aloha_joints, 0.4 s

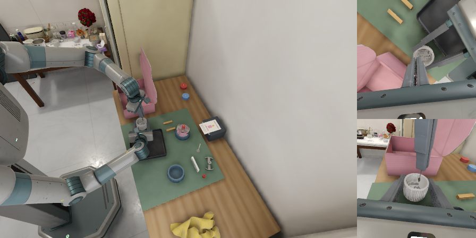R joints 12 -6 -13 84 -119 67 -73, 580 131 53, 23 91 -34, 97 -24 1, 65. L joints 60 31 -76 104 56 -94 27, 590 141 104, 14 5 -99, -65 -75 -13, 4. Torso joints 825. Base. Camera 488 -554 989, 27 54 -80, 92 -37 6
[1.038, 0.538, -1.320, 1.821, 0.974, -1.640, 0.477, 0.03, 0.211, -0.112, -0.221, 1.471, -2.069, 1.175, -1.277, 0.50, 0.825, 0.000, 0.000, 0.000]

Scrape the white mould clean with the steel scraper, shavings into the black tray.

[1.030, 0.524, -1.317, 1.803, 0.956, -1.668, 0.538, 0.00, 0.206, -0.106, -0.224, 1.475, -2.080, 1.183, -1.267, 0.43, 0.824, 0.000, 0.000, 0.000]
